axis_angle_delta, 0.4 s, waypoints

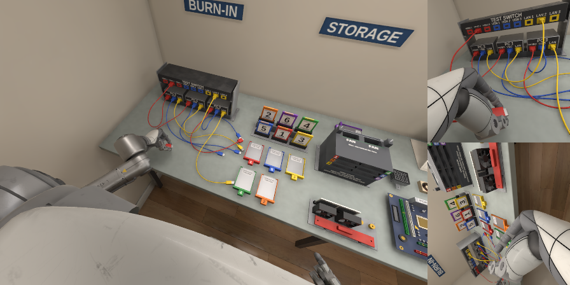R 229 -223 200, 62 72 32, 49 -4 -87, 9, tips 16 33 135, 16 68 135, 7 47 80, -11 44 71. L 461 388 69, 21 -32 -92, -88 -48 -3, 4, tips 17 -38 133, 17 -67 136, 7 -49 67, -12 -46 60. Base. Head 22 55. Camera 116 29 746, 53 21 -82, 38 -93 0

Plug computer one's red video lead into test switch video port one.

right position: 0.0 0.0 0.0; gripper: 0.9; thumb: 0.0 0.0 -0.1; index: 0.0 0.0 0.0; middle: 0.0 0.0 0.0; ring: 0.0 0.0 0.0
left position: 0.8 -9.5 -2.6; rotation: -0.30 -0.12 -0.95 12.1; gripper: 0.0; thumb: 0.6 -3.5 -1.8; index: 0.8 3.9 -2.1; middle: 0.0 0.0 0.0; ring: 0.0 0.0 0.0
base: 0.0 0.0 0.0
